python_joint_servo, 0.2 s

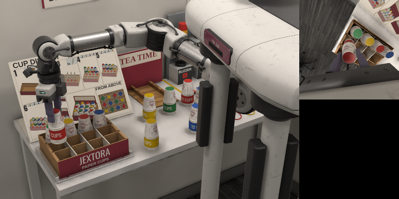R joints -26 104 -93 78 -75 90 42, 485 542 186, 0 0 -100, 88 -47 0, 42. Torso joints 633. Base. Camera -751 534 869, 86 -21 -47, -25 -97 -1
arm.servo_j([-0.452, 1.819, -1.620, 1.365, -1.313, 1.574, 0.732])
arm.gripper.move(0.042)
torso.move(0.633)
base.move(0.000, 0.000, 0.000)

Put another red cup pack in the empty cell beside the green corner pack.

arm.servo_j([-0.451, 1.812, -1.626, 1.369, -1.319, 1.565, 0.734])
arm.gripper.move(0.038)
